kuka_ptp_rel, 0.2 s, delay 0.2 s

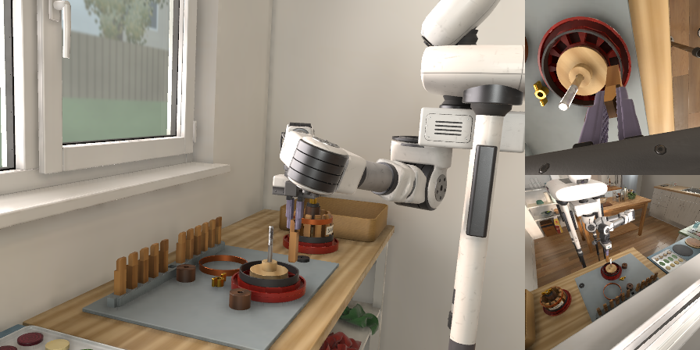R joints -70 98 75 141 73 94 18, 533 -6 194, 0 1 -100, -100 0 0, 11. Torso joints 666. Base. Camera 147 1206 494, 36 -92 -14, -93 -37 5

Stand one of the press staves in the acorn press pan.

PTP_REL {A1 -0.02, A2 -0.09, A3 0.30, A4 0.03, A5 0.28, A6 -0.11, A7 0.03}
GRIP(0.4)
